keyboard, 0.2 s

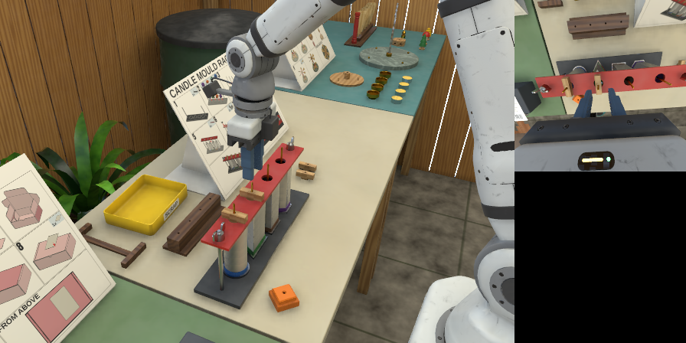R -5 478 737, 0 100 0, 42 0 91, 30. Base. Camera 686, 0 55 84, 100 -1 0

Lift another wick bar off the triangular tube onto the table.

> a2 f6 s4
